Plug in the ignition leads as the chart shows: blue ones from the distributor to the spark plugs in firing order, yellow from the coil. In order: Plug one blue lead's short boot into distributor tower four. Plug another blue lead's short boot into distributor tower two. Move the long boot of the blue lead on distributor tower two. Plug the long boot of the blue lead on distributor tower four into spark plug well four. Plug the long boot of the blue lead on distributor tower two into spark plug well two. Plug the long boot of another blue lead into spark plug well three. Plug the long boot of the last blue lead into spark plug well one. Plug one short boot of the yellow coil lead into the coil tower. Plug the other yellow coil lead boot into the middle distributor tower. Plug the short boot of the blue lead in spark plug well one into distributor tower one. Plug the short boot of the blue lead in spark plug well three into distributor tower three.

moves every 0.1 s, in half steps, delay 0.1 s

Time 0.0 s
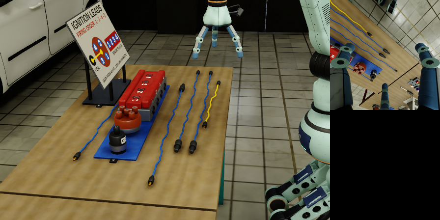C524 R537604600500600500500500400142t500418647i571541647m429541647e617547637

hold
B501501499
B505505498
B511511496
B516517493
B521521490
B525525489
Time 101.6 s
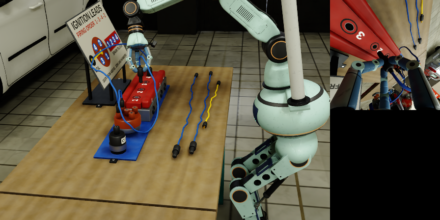C524 R467646678510585448516447417016t500488644i517508646m483507646e545570710

Rt500507497i482493491m518494491
Ri482493490
R500502500
R500512500
R499522502
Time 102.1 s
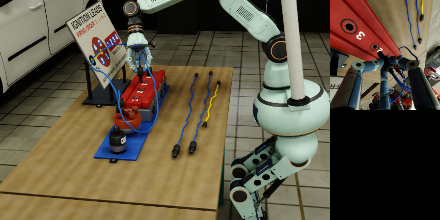C524 R467646678510585448516447417016t500489644i517508646m483507646e545570711

R497524501502500501500t500506497i483494491
R497520501
R500510500m517495491
hold
hold
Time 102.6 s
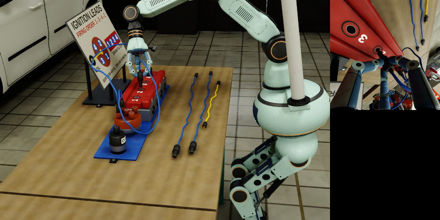C524 R467651678510585449516448416016t500489644i517508646m483507646e544571710

R500500500501500498500
hold
hold
R500502500
R502510501497500501500
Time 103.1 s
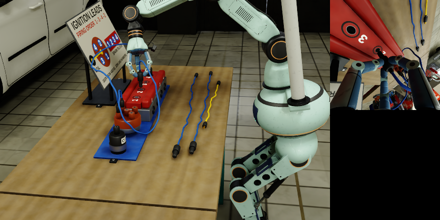C524 R467651678510585449516448416016t500489644i517508646m483507646e544571710

R502518501497500503500
R500516500
R500512500
R500510500
R500510500
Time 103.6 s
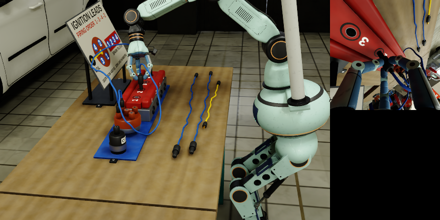C524 R467655678509585448517447417016t500489644i517509646m483507646e544572711

R500510500t500508496i479491489m521492489
Rt500507497i481493490m519493491
hold
Rt500506497
Ri483491491m517493491
R501506498
R500510500i484492492m516494492
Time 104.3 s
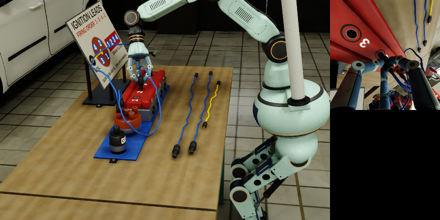C524 R467656678509585448517447417016t500489644i517509646m483507646e543572711

R498514499t500505497
R498516499t500507496i482491490m518492490
R501518498t500509495i479489488m521491488
R500516500t500512494i476487485m524489485
R500518500t500513493i474486483m526488484
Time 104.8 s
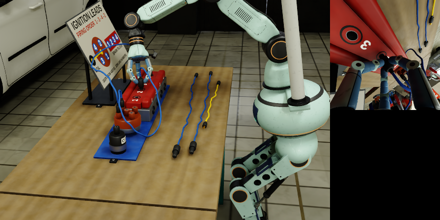C524 R467658678509585448517447417016t500490643i517509646m483507646e543573711

R499522497t500513493m526487483
R499522497t500510494m525488484
R500522494t500505497i477492486m523493486
R499518491t500501500i483499492m516499493
R500516494t500497504i489502497m510502497
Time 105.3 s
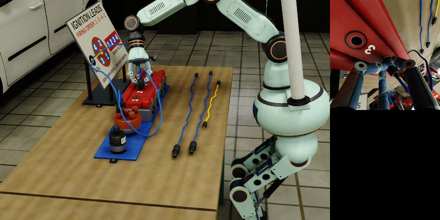C524 R467662680509585448517447417000t500499637i511498641m490498641e542574711

R501510496t500493506i494505500m505505500
R501506498t500490507i498507502m502506502
R501500496
R501496496t500493504i496505500m504504500
R501494496t500495502i496504500m504503500
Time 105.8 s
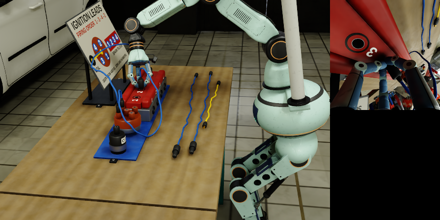C524 R467664680509585448517447417004t500493642i512501644m488501644e541575711

R501492496t500491503i504507503m496507503
R500500500i505508504m495508504
Rt500492503i505509504m495509504
Rt500492504i503509503m497508503
Rt500491504i500507501m500507501
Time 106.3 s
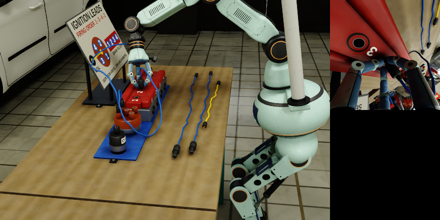C524 R467663680509585448517447417015t500488644i516506647m484506647e541575712

Rt500490504i499505500
R500500500i498503499m503504499
Rt500489504i497502499
Rt500489504i496501499m504501499
Rt500489505i495500499m505500499
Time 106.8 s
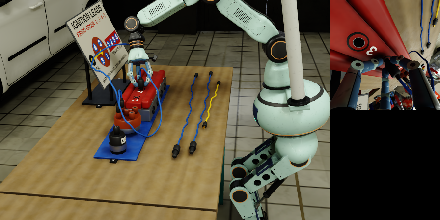C524 R467662680509585448517447417022t500486646i518512648m482511648e541574712

Rt500488505i494499499m506499499
Rt500477504i503504499m497504498
Rt500475503i504504498m496505497
Rt500473503i505505498m496505497
Rt500475504i504502499m497503499
Rt500477504i502499500m498499500
Rt500477504m499498501
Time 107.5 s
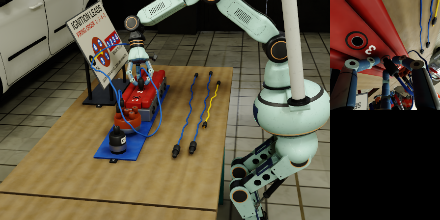C524 R467662680509585448517447417035t500477644i522516646m478516645e542574712

Rt500477505i500498500m500497501
hold
Rt500477506
hold
Rt500478506
Rt500478506
hold
Rt500478506
hold
R498516499t500478506
R500514496
R500508494t500478506
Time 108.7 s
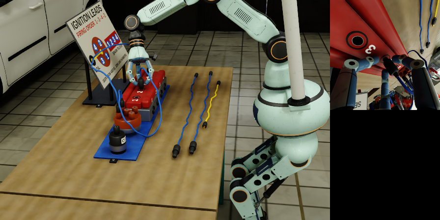C524 R467661680509585448517447417035t500476645i523513646m478513647e542574711

R500504489501500498500
R500500489t500481504
R500498489499500497500t500484503
R500496489t500488502
R499496491t500492501
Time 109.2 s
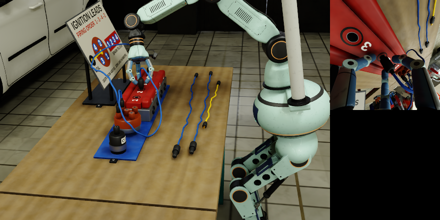C524 R467659678509585449516448416041t500466649i523513646m478513647e542573710

Rt500497500
Rt500501500
Rt500504499
Rt500506499
Rt500508498
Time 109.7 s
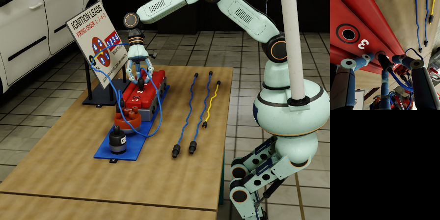C524 R467658677510585448516447416044t500463649i523513646m478513647e542573710

Rt500510498i497498500m504498500
R499498502t500517498i490494500m510494500
R501496503t500515499
Rt500506500i496497500m505497500
Rt500504498i494497497m506497497
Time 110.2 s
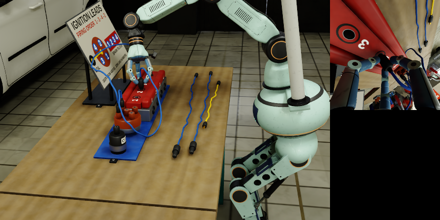C524 R467658677510585448516447417023t500481647i518510647m483509647e542573710

Rt500515492i480489488m521489487
R500500500t500525485i469482477m531483476
Rt500528482i464480471m535480470
R500500500498498499500t500528482
R498504499
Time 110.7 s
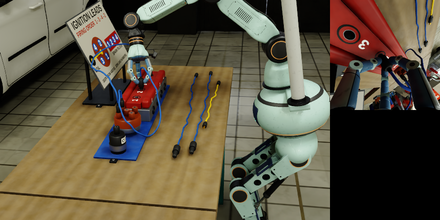C524 R467658677510585448516447416019t500483645i516509646m485508646e543573710

R498510499t500527483
R500514500
R501518498
R499522497
R499524497
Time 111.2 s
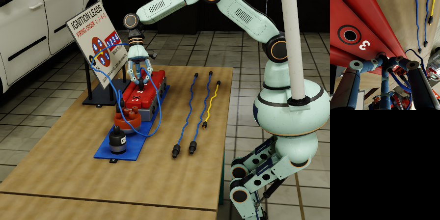C524 R467659678510585448517447417018t500485644i516510646m485509646e542574710

R499524497
R501518498
R500508500
R500504500
R500500500
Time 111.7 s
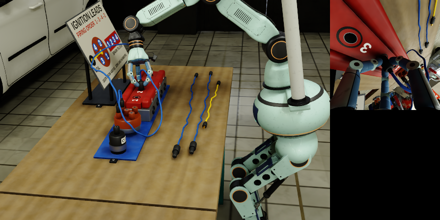C524 R467661677511585448517447417018t500485644i516510646m485509646e541575710

R500498500
R500496500
R500494500
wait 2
Rt500515492i479488487m521488487
Rt500501499i498499499m502499499
Rt500498500i501501500m499501500
Rt500497500i503502500m497502500
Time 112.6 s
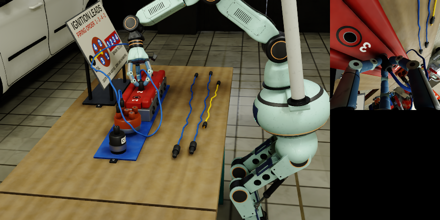C524 R467661677511585448516447417021t500482645i517509647m484508647e541574710

Rt500495500i505503499m494504499
Rt500493501i505503500m494505500
Ri503502500m495503500
Rt500497501m498502500
hold
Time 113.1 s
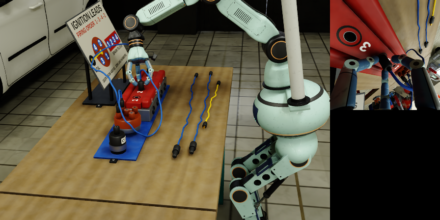C524 R467660677511585448516447417036t500474646i522513646m477513646e541574710

hold
R500490504
R497474512
R496452520502504501500
R497432525506510500500
R497416523513518501500
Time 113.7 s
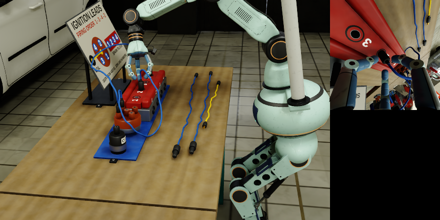C524 R467653681509585448514448416036t500474646i522513646m477513646e543572711

R501408513519528501500
R505408504522536500500
R507412494522538498500
R509420484522538498500
R510426474521540496500
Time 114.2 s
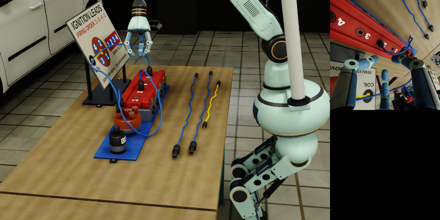C524 R467629683496593464488464407036t500474646i522513646m477513646e555561709

R516438465519542495500
R518450455517542494500
R521458448516542491500
R523468442514542491500
R524478441514544491500
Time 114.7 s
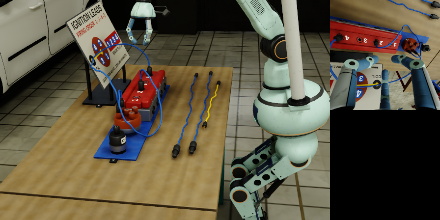C524 R472614672491598484451481415036t500474646i522513646m477513646e562556703

R524484441513544490500
R524488441508544490500
R524492441508544490500
R524496441506544490500
R521498442504544489500
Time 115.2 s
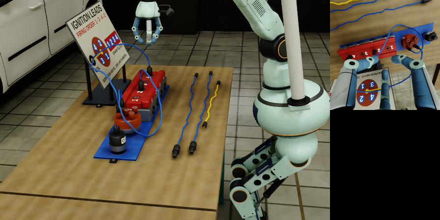C524 R479610656496600497419494442036t500474646i522513646m477513646e561558693

R523498442504544491500
R523500442504544491500
R522502444504544491500
R522502444502544490500
R521500446500544489500
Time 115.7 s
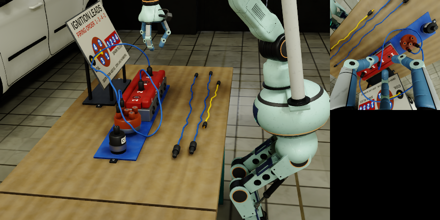C524 R485610640504600501402504480036t500474646i522513646m477513646e557564684

R522500444500544489500
R522502444500544489500
R522502444497544490500
R521504446497544490500
R521508446496544488500
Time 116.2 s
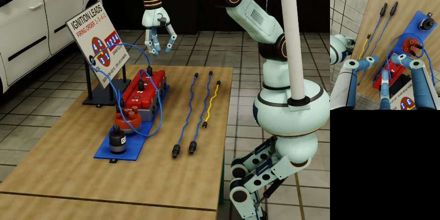C524 R491610625513599497403513522036t500474646i522513646m477513646e553571675

R521514446494544487500
R521518448494542487500
R520522450492542488500
R520528450490544487500
R520534456488544487500
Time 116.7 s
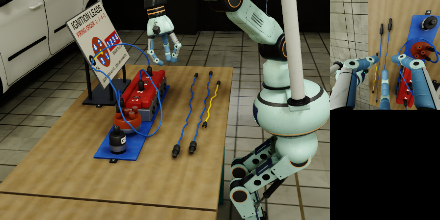C524 R498615610520597484423526558036t500474646i522513646m477513646e552574670

R517542462486542488500
R513548467484540487500
R511554472483540489500
R509560478480540490500
R509564484478540489500
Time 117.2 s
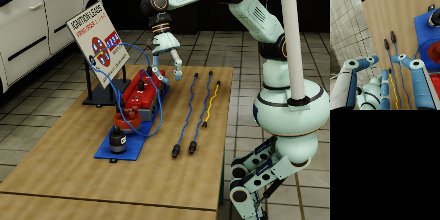C524 R502628599522591463454543578036t500474646i522513646m477513646e556568675

R507568488478540491500
R506572490477540493500
R508578490474538494500
R507582492473538498500
R505586493475536499500
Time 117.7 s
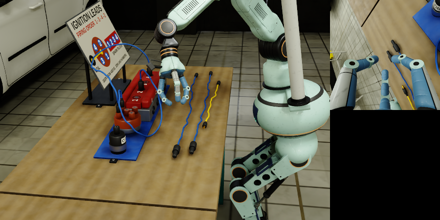C524 R504647594511578438487563577036t500474646i522513646m477513646e560562681

R504588495477534499500
R503582497480526501500
R502568501490514503500
R501546503
R499520502
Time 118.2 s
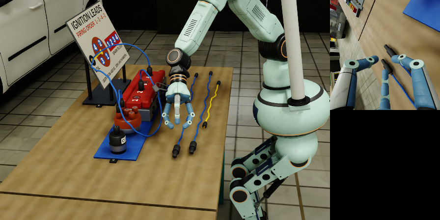C524 R505667593496567426504574567036t500474646i522513646m477513646e556565680

hold
hold
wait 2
R498510484
R497522471
R494534461
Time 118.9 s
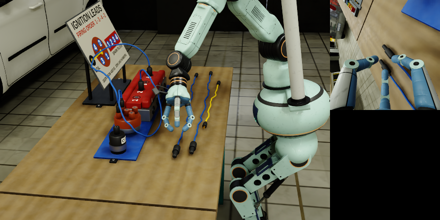C524 R504670592496567426504574567036t500474646i522513646m477513646e555567679

R494542461
R496542473
R498540484
R499532493
R499524497
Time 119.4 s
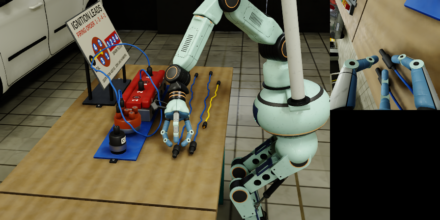C524 R503680583496567426504574567036t500474646i522513646m477513646e550576672

R500512500
hold
Rm500501501
hold
Ri500502501
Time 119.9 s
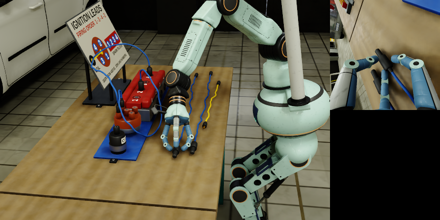C524 R503683583496567426504574567035t500474646i522512646m478512646e549578671

hold
hold
R501502496i500503501
Rm500502501
R501504496500498500500m499502501
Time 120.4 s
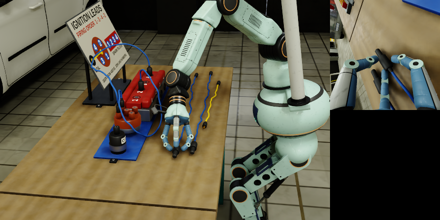C524 R503683583496567426504574567035t500474646i522512647m478512646e549578671

hold
hold
Rt500504500i495499500m504499500
Rm504498500
Rt500504500i495498500m504498500
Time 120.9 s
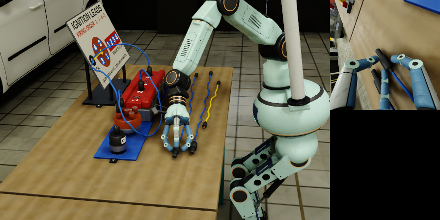C524 R503683583496567426503574567031t500476646i520511647m479511646e549578670

Rt500504500i496499500m504498500
Rt500499500i499500500m501500500
R501500498t500506497i490495495m510495495
Rt500516492i478488486m522488486
Rt500525486i467482476m532483476
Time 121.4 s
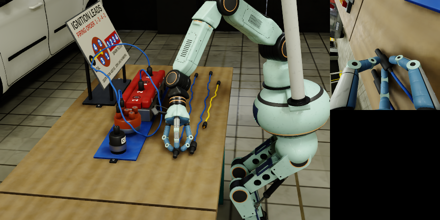C524 R504684583497567426503574567021t500482644i517508646m483508645e549578670

Rt500524486i465483473m534483475
Ri465483473
Rt500520488m533485476
Ri465483472m533486475
hold
R500500500
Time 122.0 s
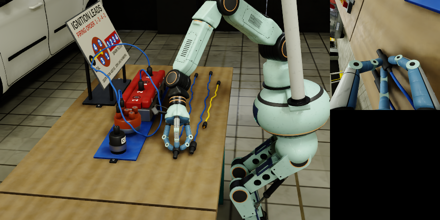C524 R504683583496567426503575567017t500486643i517507645m484506644e549578670

R500484500
R500464500i464483472m534487476
R500444504502492501500
R499432508506480500500
R497440512511468500500
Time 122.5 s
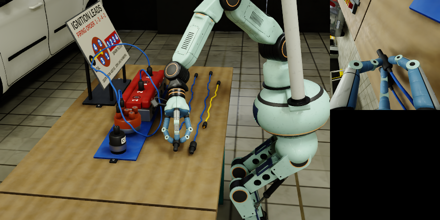C524 R504674583499567426500574567017t500486643i517507645m484506645e551574673

R496454516514460501500t500519489i464484471m534487475
R495466517514458501500
R497470518514456501500
R500474522516456504500m535488475
R500476526515458506500
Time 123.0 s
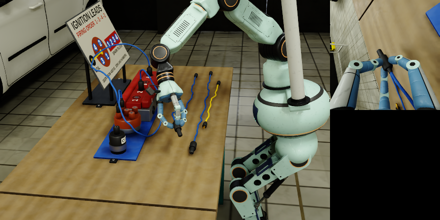C524 R504663588523577440472564571017t500486643i517508645m484507645e550574674

R501476530513456505500t500518490i464484473
R502478533512456507500
R504482532512456509500
R507482531510456508500
R506482533510456508500t500516491i464485473m534488476
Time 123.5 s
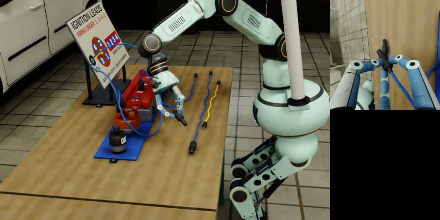C524 R505657597537585463440553560017t500487643i517508646m485507645e548578671

R506486533509456510500
R507488531508456512500t500515492i465485474m533489477
R510486530506456511500
R509486532506456511500
R508488533506456513500t500514492i465486474m533490477
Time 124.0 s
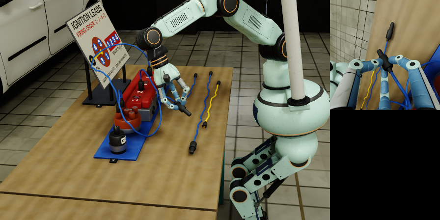C524 R507653607539591485415542533017t500486643i517508646m485507645e549579669

R508488533504456512500t500514493i465486475m532491478
R507488535504456512500
R507488537503456514500
R508488540502456516500t500512493i466487475m532491479
R509488542500458517500i466488476m531492480
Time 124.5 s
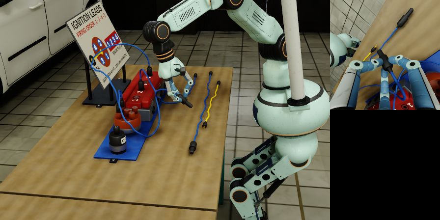C524 R508650617529596502405530496017t500486643i517508646m485508645e554573671

R507486546498458516500t500511494i467488477m530492481
R506484554497460518500t500510495
R505484562494460521500m531492480
R504484571491462522500
R503484574490464524500
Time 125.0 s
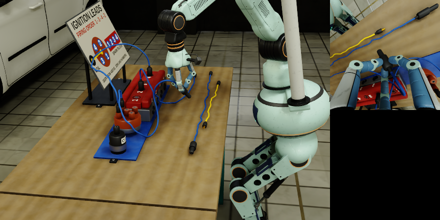C524 R509647632510599506410511458017t500486643i517508646m485508645e564559682

R500484580488464525500m530493481
R498486581484464524500
R496486587482466523500t501509496i467489478m530493482
R492486590482468523500
R487486596480470522500
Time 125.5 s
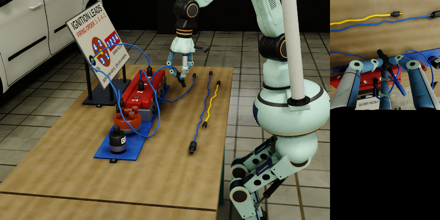C524 R508643654487599491429484431017t500486644i517508646m485508645e582546701

R481486602478472522500t501508496m530494482
R470486602480478518500t501507496i468490479m529494483
R459488598483486515500t501507497m528495484
R445490590486494514500t501506497i469491480
R431492580487500512500t501507497i468491479m529494483
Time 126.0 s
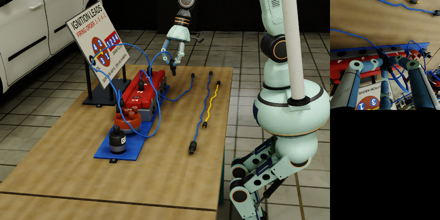C524 R500639681475592469448460425018t500486644i517508646m485508645e593543710

R418498564487504510500t501507497m529495483
R409502550489508511500t501506497
R413514541493508508500t501506497
R425524532495506507500t501506497
R451536519t501506497
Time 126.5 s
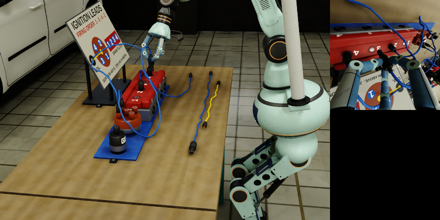C524 R477640697466586461448448432018t500486644i517508646m485508645e578548713

R479540509t501506497i467491478m529494482
R496524500t501506497m530494482
Rt501506497
R501502498t501506497
Rt501506497i466491477
